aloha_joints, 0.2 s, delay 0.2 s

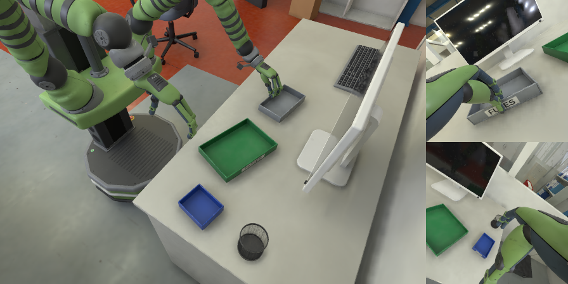R joints -41 14 -34 100 -25 36 20, 640 -218 1075, 0 0 -100, 100 0 0, 118, tips 15 -28 141, 23 110 144, 6 110 144. L joints -15 49 -48 111 -41 -50 32, 716 368 779, 42 -6 -91, -90 12 -42, 1, tips 15 -31 146, 24 -47 144, 7 -48 144. Torso joints 372. Camera 996 -542 1578, -35 51 -79, 83 56 0
[-0.259, 0.850, -0.844, 1.937, -0.718, -0.872, 0.551, 0.01, 0.015, -0.031, 0.146, 0.024, -0.047, 0.144, 0.007, -0.048, 0.144, -0.712, 0.248, -0.589, 1.739, -0.434, 0.626, 0.342, 1.00, 0.015, -0.028, 0.141, 0.023, 0.110, 0.144, 0.006, 0.110, 0.144, 0.372]

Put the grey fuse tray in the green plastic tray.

[-0.276, 0.827, -0.855, 1.943, -0.733, -0.859, 0.562, 0.00, 0.016, -0.046, 0.145, 0.021, -0.037, 0.140, 0.006, -0.043, 0.141, -0.712, 0.247, -0.589, 1.740, -0.435, 0.625, 0.342, 1.00, 0.015, -0.028, 0.141, 0.023, 0.110, 0.144, 0.006, 0.110, 0.144, 0.372]
